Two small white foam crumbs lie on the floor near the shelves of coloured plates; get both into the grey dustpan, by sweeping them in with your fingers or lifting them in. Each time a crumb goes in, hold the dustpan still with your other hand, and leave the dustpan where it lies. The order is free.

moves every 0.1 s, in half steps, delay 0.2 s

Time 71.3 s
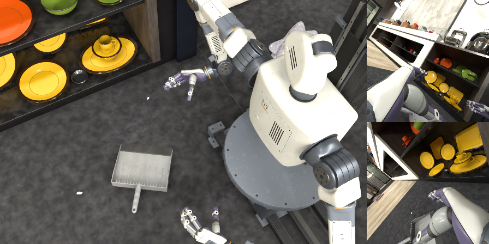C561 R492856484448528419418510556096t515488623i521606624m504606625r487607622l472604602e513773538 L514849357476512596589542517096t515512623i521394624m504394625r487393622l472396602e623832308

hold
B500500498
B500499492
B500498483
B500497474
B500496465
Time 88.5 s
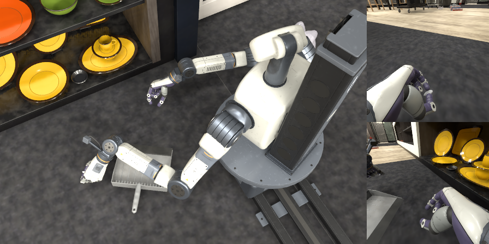C561 R466900498478578441403491525013t515527625i515566625m506544575r490540566l478539560e580870543 L393909415447583518529497596003t518471606i519448608m507457570r490459562l478460556e499879391

L539492558505554505500r500500501e527486444
L537490559505554505500e519482444
L537490559505552505500e510478448
L538490561505554505500e502474448
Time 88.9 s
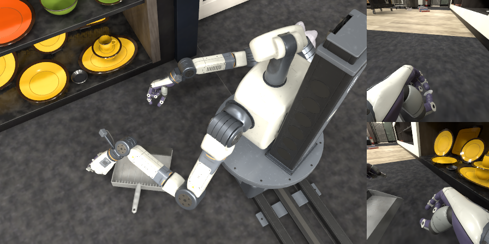C561 R466900498478578441403491525013t515527625i515566625m506544575r490540566l478539560e580870543 L402907428455581538562497579003t518471606i519448608m507457570r490459563l479461557e506878380

L538490563505554505500e494468450
L541490566505554503500
L541488566503552503500
L542488570503552503500
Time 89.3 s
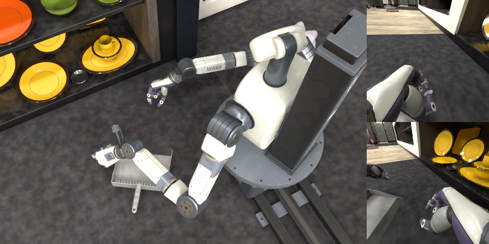C561 R466900498478578441403491525013t515527625i515566625m506544575r490540566l478539560e580870543 L410905441469578555586497552003t518471606i519448608m507457570r491459563l479461557e507874370

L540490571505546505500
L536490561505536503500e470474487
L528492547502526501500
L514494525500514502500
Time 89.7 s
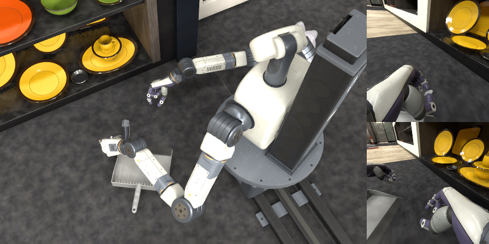C561 R466900498478578441403491525013t515527625i515566625m506544575r490540566l478539560e580870543 L419903454488576563598499520003t518471606i519448608m507457570r491459563l479461557e502867365

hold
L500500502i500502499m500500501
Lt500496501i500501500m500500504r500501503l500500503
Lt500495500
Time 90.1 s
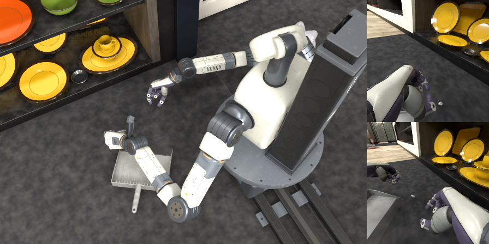C561 R466900498478578441403491525013t515527625i515566625m506544575r490540566l478539560e580870542 L423902461494575565600500508003t518470606i519448608m507457570r491459563l479461557e499865364

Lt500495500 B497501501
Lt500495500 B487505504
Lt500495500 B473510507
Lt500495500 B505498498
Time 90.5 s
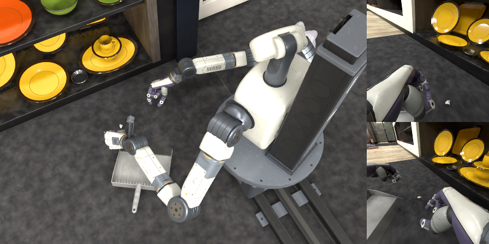C561 R466900498478578441403491525013t515527625i515566625m506544575r490540566l478539560e580870542 L423902461494575565600500508000t518466606i519449608m507457574r491460566l479461560e499865364

Lt500495500
Lt500495500
Lt500499499i500502499r499500499
Lm500500499l500500499
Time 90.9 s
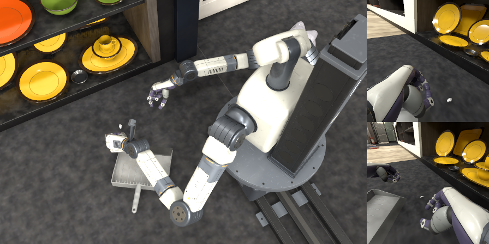C561 R466900497478578441404491525013t515527625i515566625m506544575r490540566l478539560e580870541 L423902460494576565600500508000t518461607i519449608m507457574r491460566l479461560e500865363

Lm500500498r500499498l500500498
Lt500499499
Lm500500498
Lr500500499
